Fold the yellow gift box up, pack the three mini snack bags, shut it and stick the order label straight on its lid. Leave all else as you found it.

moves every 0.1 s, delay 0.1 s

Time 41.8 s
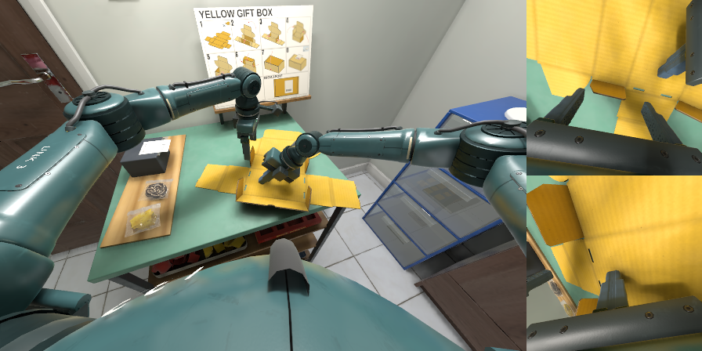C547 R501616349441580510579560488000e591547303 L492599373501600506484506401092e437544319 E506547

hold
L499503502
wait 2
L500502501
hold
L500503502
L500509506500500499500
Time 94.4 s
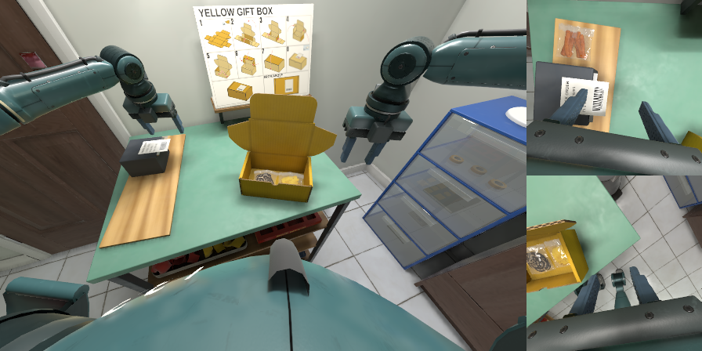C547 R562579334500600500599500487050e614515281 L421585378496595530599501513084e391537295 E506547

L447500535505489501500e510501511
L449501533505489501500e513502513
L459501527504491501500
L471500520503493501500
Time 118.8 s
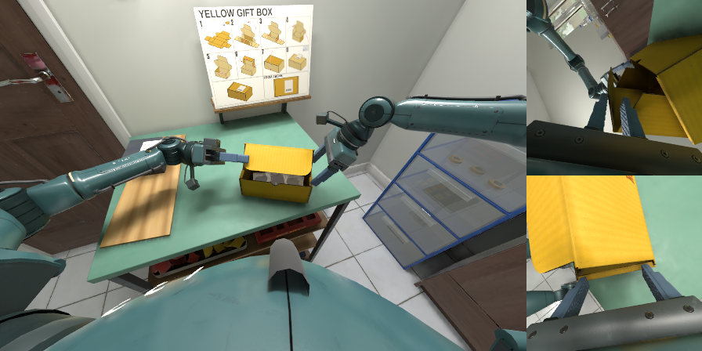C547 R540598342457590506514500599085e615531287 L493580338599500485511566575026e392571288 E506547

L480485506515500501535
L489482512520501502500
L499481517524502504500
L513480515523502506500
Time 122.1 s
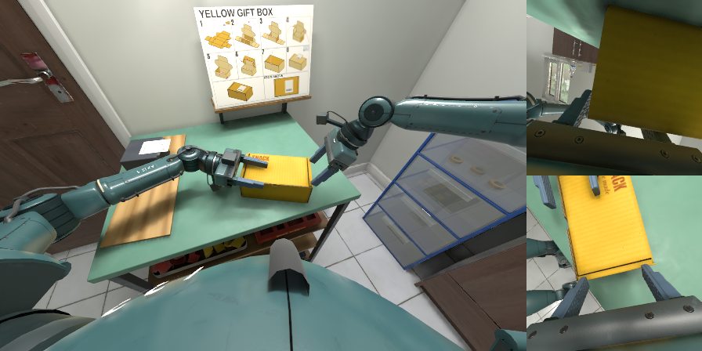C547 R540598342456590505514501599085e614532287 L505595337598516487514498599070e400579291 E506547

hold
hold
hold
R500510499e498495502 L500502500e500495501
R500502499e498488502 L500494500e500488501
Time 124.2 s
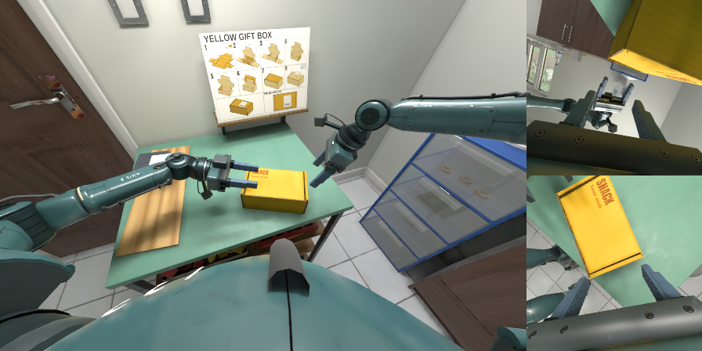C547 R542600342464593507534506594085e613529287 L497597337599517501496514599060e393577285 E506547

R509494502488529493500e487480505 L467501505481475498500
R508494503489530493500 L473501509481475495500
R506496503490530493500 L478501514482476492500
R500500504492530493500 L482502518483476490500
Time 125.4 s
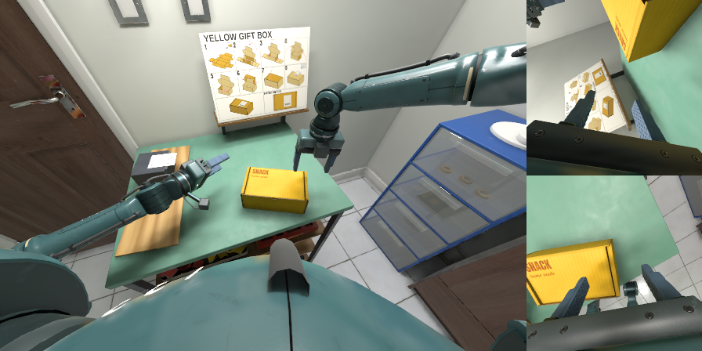C547 R540601347499600501600501492085e590517298 L471598356556518581450585515060e385584260 E506547

R500501500500502500500 L479500510493473487500e531542481
L476500506496472486500e540546476
L475501505497471486500e547544477
L475500505498470486500e552539482
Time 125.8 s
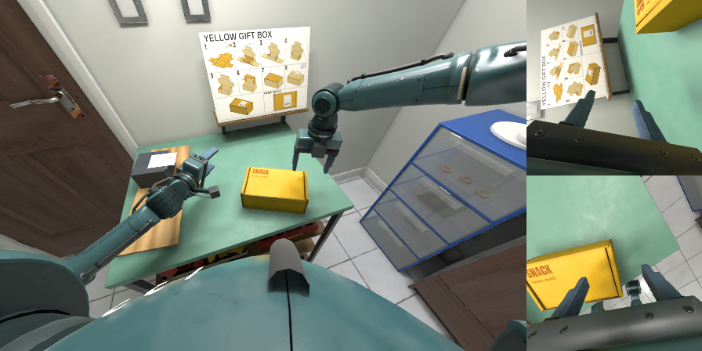C547 R540601348500600500599500488085e589517299 L461598360524519595468594489060e397600253 E506547

L475500505499470486500
L475500504499470487500
L475500504499470488500
L476501502500470492500
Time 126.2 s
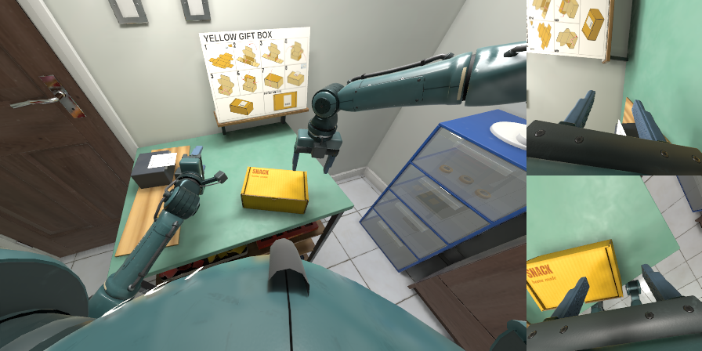C547 R540601348500600500599500489085e589517299 L450599362485521597496598479060e419614248 E506547

L476503500501469496500
L475505498501468499500
L475505497501468500500
L477507497502471502500
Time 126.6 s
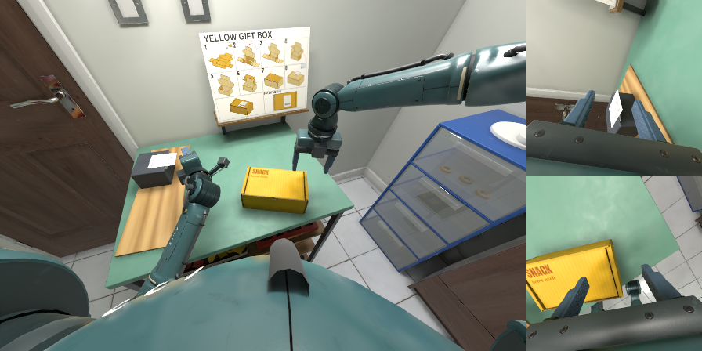C547 R540601348500600500599500489085e589517299 L438601361445523581513597481060e441619252 E506547

L478510499502475503500
L481517503503483503500
L485522507503492504500
L488521507503497504500
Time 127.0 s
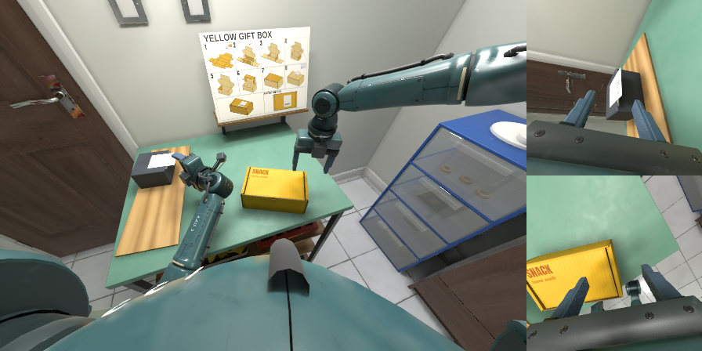C547 R540601348500600500599500489085e589517299 L429607361422518560514598489060e451618259 E506547

L492515505
L497507503501500501500
hold
hold
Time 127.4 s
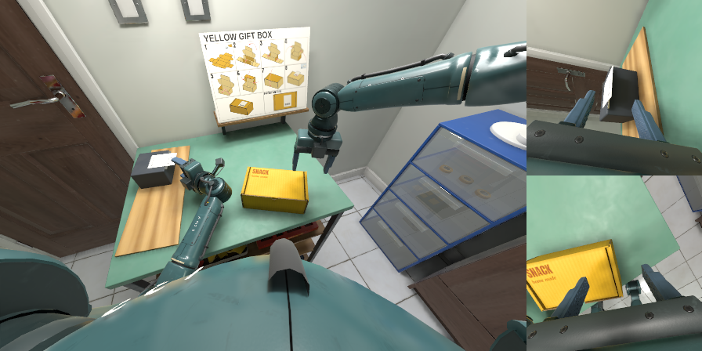C547 R540601348500600500599500489085e589517299 L427612363421514559511599492060e449618259 E506547

L500500500
hold
hold
L500500499
hold
L500500499
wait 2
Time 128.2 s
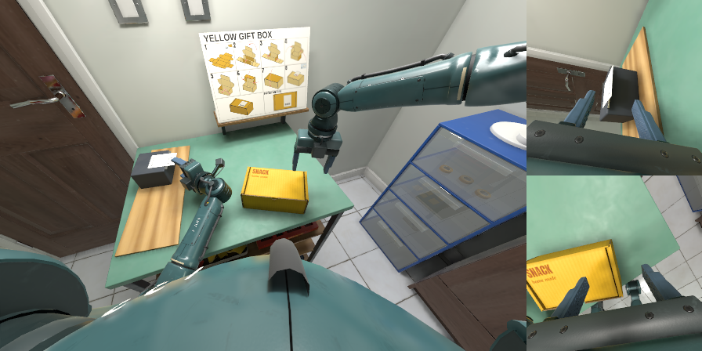C547 R540601348500600500599500489085e589517299 L427612363421514560511599492060e449618259 E506547

hold
R500500500500500500460 L495501504501500502460
R500500500500500500460 L490502509502500503460
R500500500500500500460 L487502511503500504460
R500500500500500500460 L488501510503501503460
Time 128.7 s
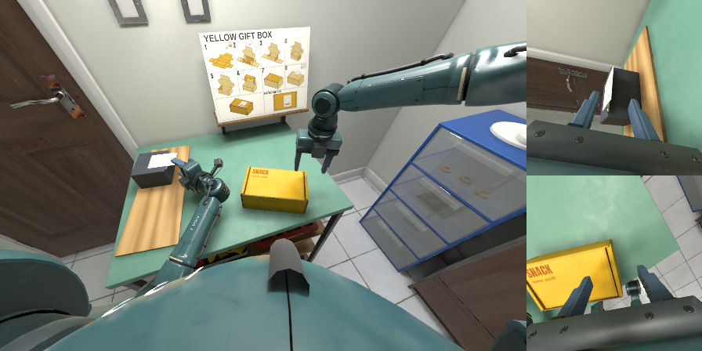C547 R540601348500600500599500489068e589517299 L424613365420510560508599494043e447617260 E506547

R500500500500500500460 L493501506501501502461
R500500500500500500460
R500500500500500500460 L500499500500500500500
R500500500500500500463 L500497499
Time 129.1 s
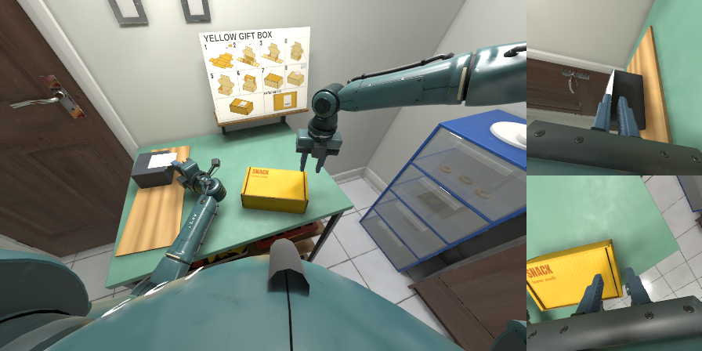C547 R540601348500600500599500489032e589517299 L421613368421507560505600496008e445617262 E506547

L501493499499500499500
L503487498498501497500
L512477496496504496500
L525474494495510495500
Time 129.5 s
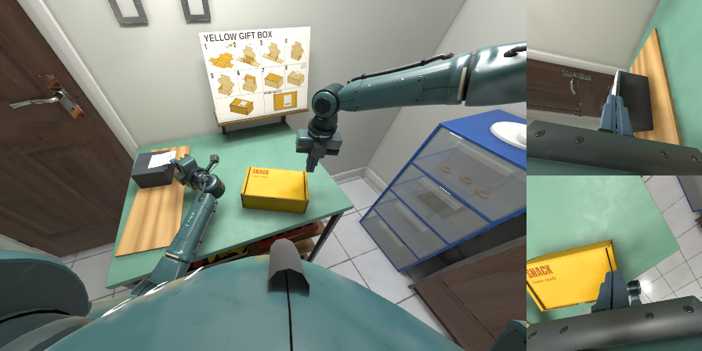C547 R540601348500600500599500489000e589517299 L422608367422509561507600494000e445617262 E506547

L539481494495519495500e500504485
L551489494496526497500e492504479
L557492494497529498500e489503479
L558493494497530498500e486502484
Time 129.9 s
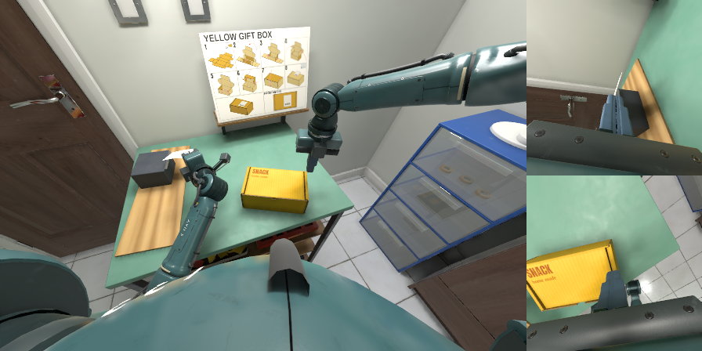C547 R540601348500600500599500489000e589517299 L440601364444518581509598484000e445618256 E506547

L557495492497531498500e481501487
L555496489498531498500e475499490
L553498486499531499500e470497493
L551500484500531499500e465494497
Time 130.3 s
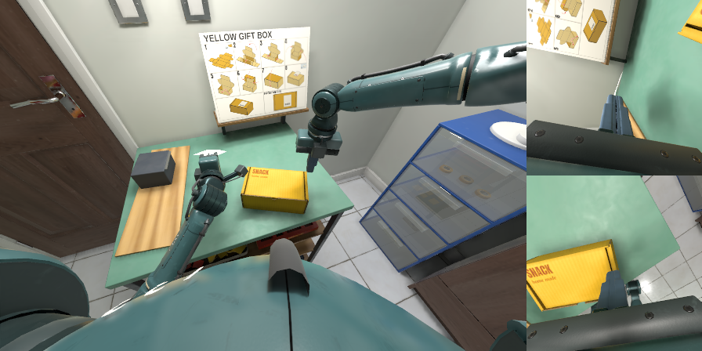C547 R540601348500600500599500489000e589517299 L464598360485522596503597478000e438619250 E506547

L550501483500531499500
L549501482501531499500
L546503479501531499500
L543505475501531499500
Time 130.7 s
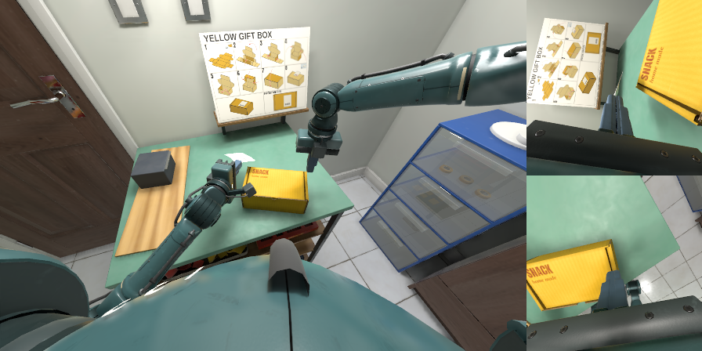C547 R540601348500600500599500489000e589517299 L486599353529522593494598479000e423615251 E506547

L542507473502531499500
L541508473502531498500
L538509474502529498500
L533510477503526497500
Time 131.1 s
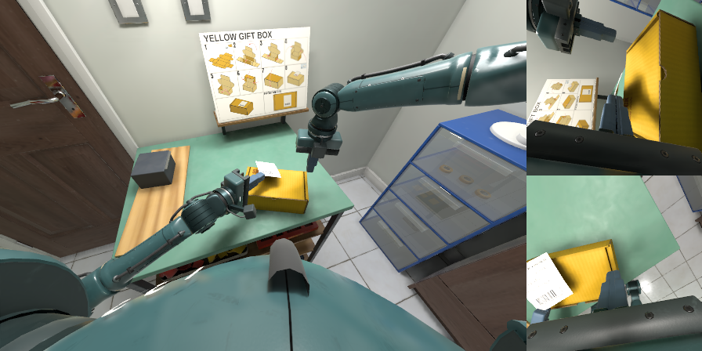C547 R540601348500600500599500489000e589517299 L504601341567519572487598486000e408607258 E506547

L521513485504517496500
L508513494504508495500
L502509498502503497500
hold
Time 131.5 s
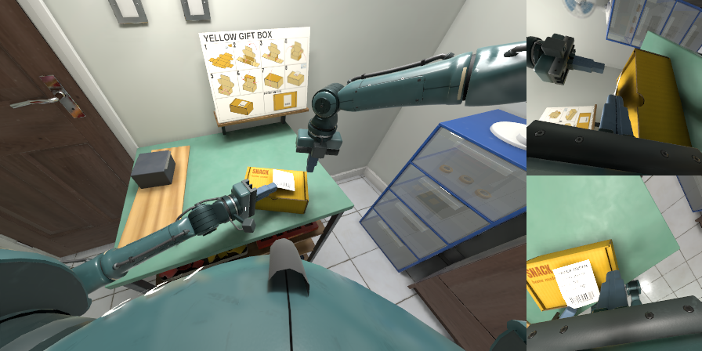C547 R540601348500600500599500489000e589517299 L512606335581511557491599494000e404602264 E506547

hold
hold
hold
L500501501
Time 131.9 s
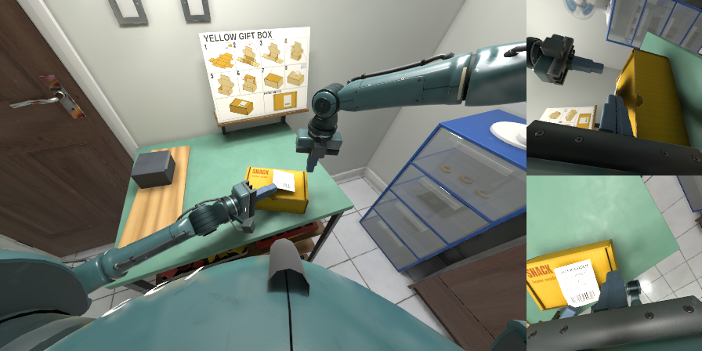C547 R540601348500600500599500489000e589517299 L512606335582511557491599494000e404602264 E506547

hold
L500500501
hold
hold
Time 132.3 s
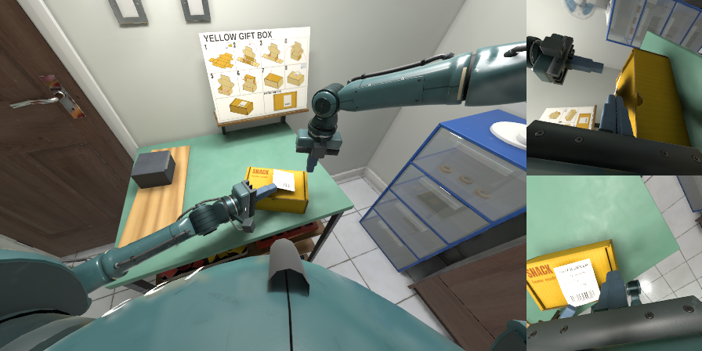C547 R540601348500600500599500489000e589517299 L512606336582511557491599494000e404602265 E506547

hold
R486503501 L496503501500501500500
R471507502 L493506502500502499500
R459510503 L494509502501502499500
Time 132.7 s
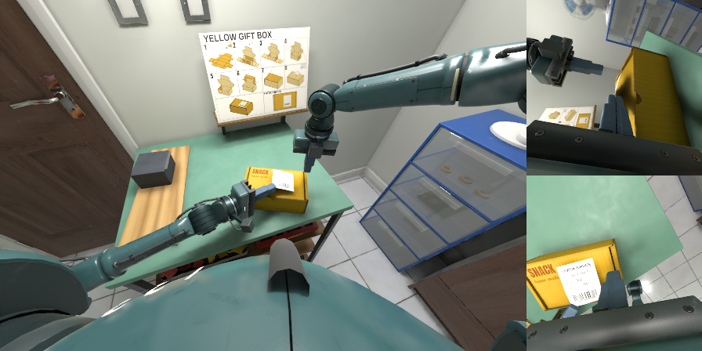C547 R536602348500600500599500489000e587518300 L511607336582511556491599494000e403601265 E506547

R456512503e463509513 L498509500501501499500
R465514502500500500500 L500506500
R477515501 L500502500500500499500
R489515501500500500500
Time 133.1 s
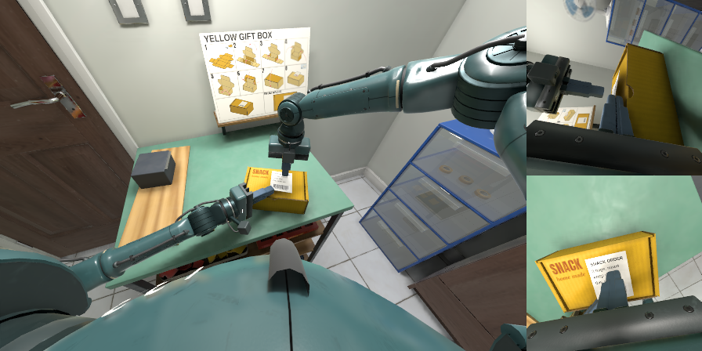C547 R520608349500600500599500489000e574522305 L510610336583509555493600495000e402601265 E506547

R496514501
R499512501
R500509500
R500507500
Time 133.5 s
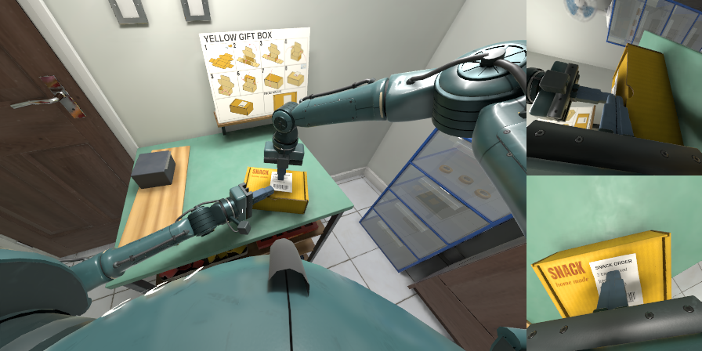C547 R518613349500600500599500489000e570526306 L510610337583509555493600495000e402601265 E506547

hold
hold
L500501500500500500510
hold
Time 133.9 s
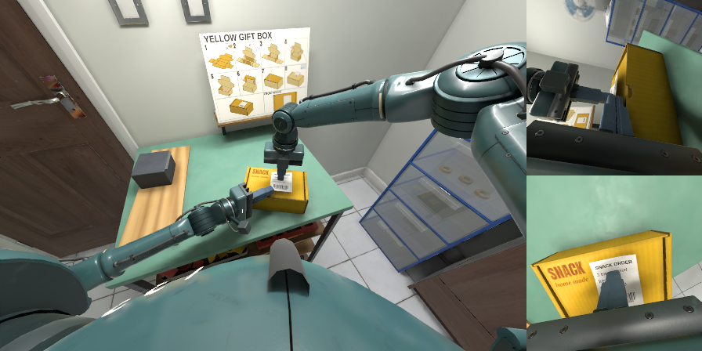C547 R518613349500600500599500489000e570527306 L510610337583509555492600495000e402601265 E506547

L500503500500500500500
hold
L499505499
L497506498
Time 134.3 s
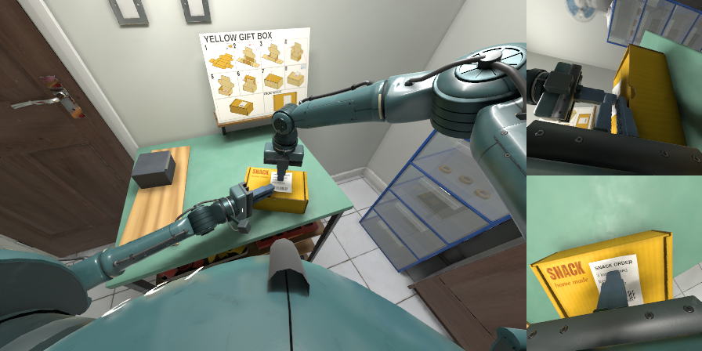C547 R518613349500600500599500489000e570527307 L510609337583508555493600496009e402601265 E506547

L494505496
L487504493
L480503490499500502500
R501505500 L474496490497500504500
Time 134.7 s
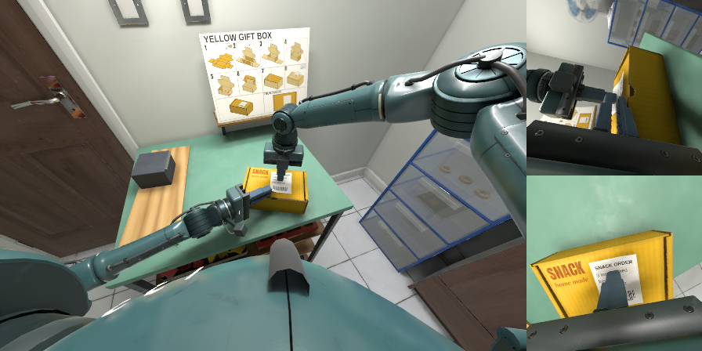C547 R518613349500600500599500489000e570527306 L507609334583508555493600496009e400600263 E506547

R501506500 L469488493496499506500
L462481498496499507500
R501505500 L457482502495499507500
R501498498 L462485504496500505500
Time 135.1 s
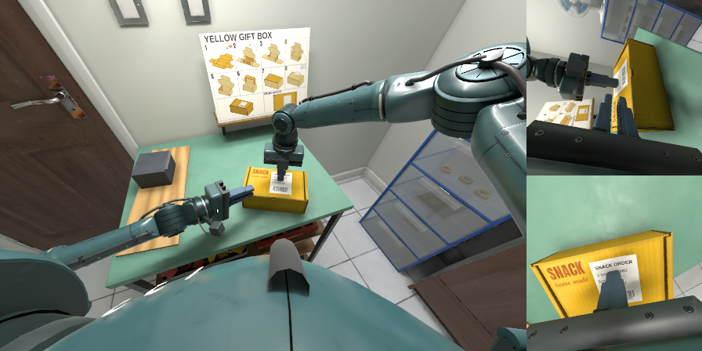C547 R518613349500600501599500489000e570527306 L493604332581519555484598490010e387588261 E506547

R500490494 L474490504497500503500
R498487483e505483495 L487494502
R496491473e505481494 L496498500
R497502477
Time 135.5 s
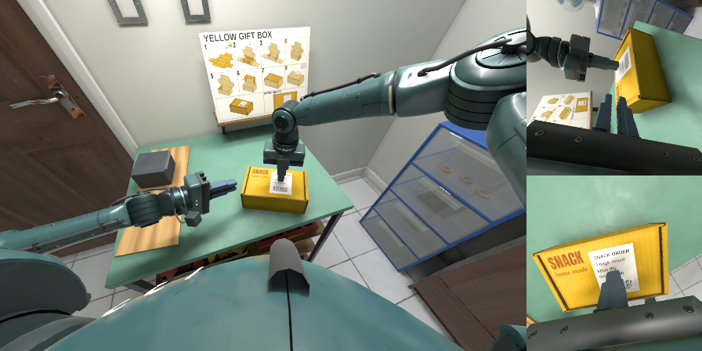C547 R518610344500600500599500489000e572523305 L483600332580524554480597486010e378571261 E506547

R499511487
R500514494
R500512498
hold
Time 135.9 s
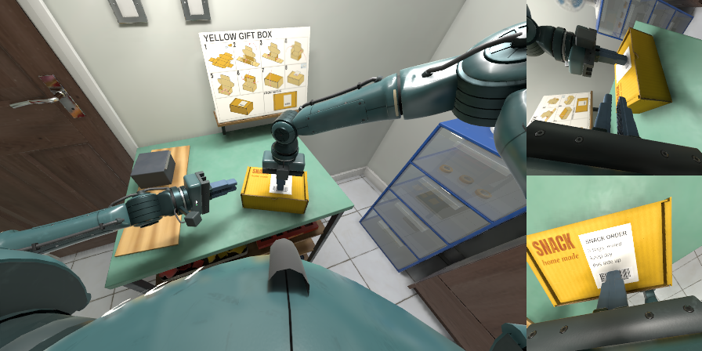C547 R517613339500600500599500489000e573521304 L483599332580524554480597486010e378572261 E506547

R500505500
hold
hold
R500499500499500500540 L492497502500500500540
R501492500499500500540 L483492503500500500540
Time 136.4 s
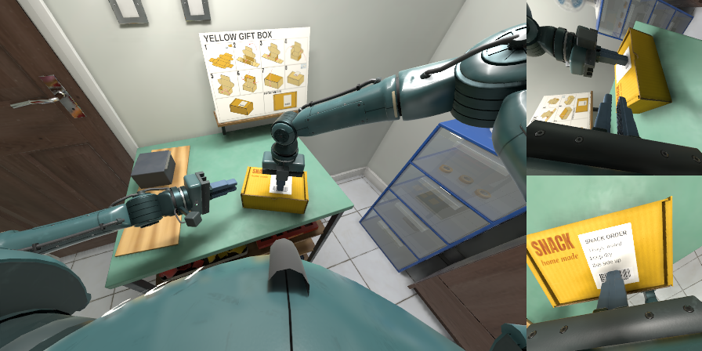C547 R517613339500600500599500488000e572522305 L483599332580524554480597486010e378572261 E506547

R508481499500500500540 L474487503500500500540
R517473497500500500540 L471485503500500500537
R529471495500500500540e528478486 L479489503
R540472494500500500534e534478482 L489495502
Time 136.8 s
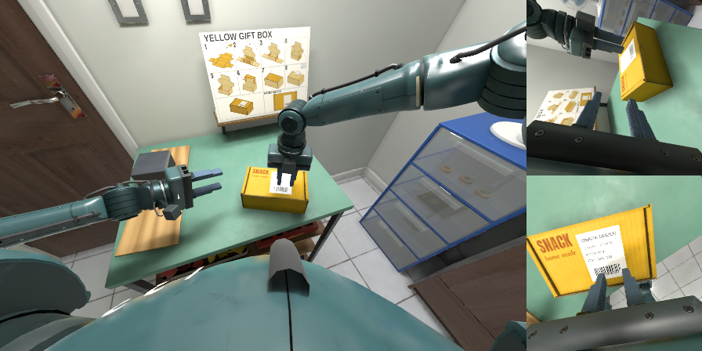C547 R522605338500600500599500488031e577518303 L472594334580524554480597486046e374560259 E506547

R545473493e539481478
R543475493e537486477
R533480494e528490481 L500500500
R522487496e518494487
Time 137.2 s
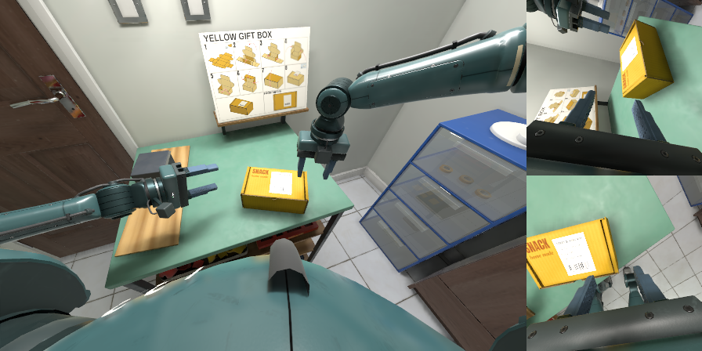C547 R540594335500600500599500488060e593509294 L471593334580524554480597486060e373556258 E506547

R511494498
hold
hold
hold
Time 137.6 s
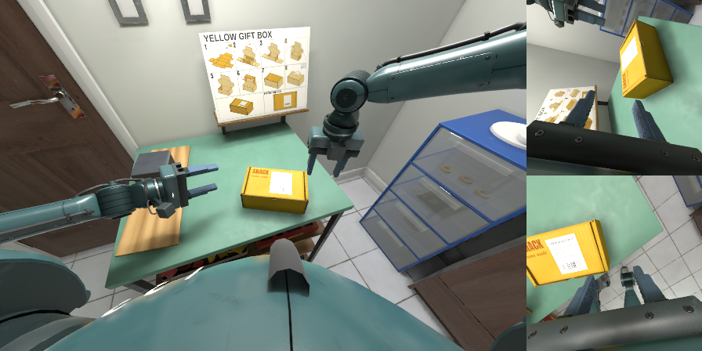C547 R544591334500600500599500488060e598508290 L471593334580524554480597486060e373556258 E506547

hold
hold
hold
hold
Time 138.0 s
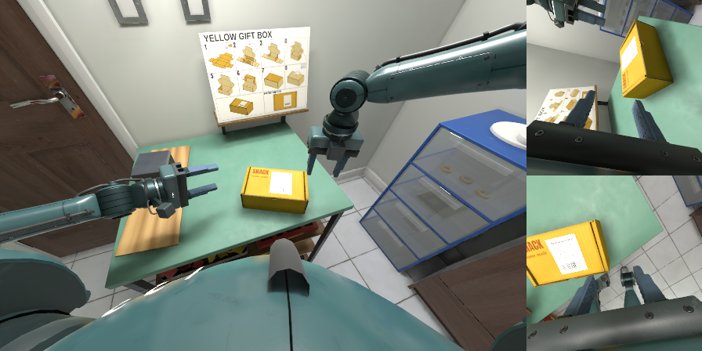C547 R544591334500600500599500488060e597508290 L471593334580524554480597486060e373556258 E506547

hold
hold
hold
hold
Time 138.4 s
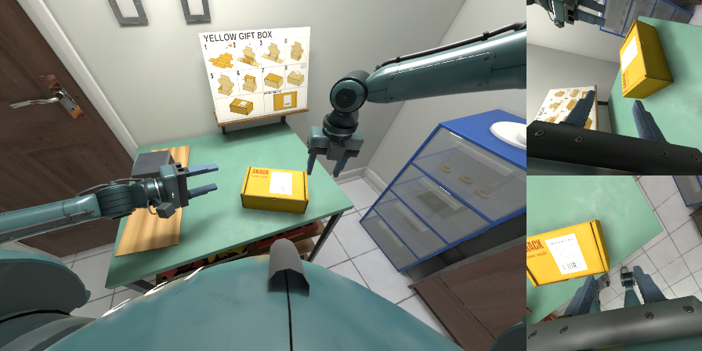C547 R544591334500600500599500488060e597508290 L471593334580524554480597486060e373556258 E506547

done
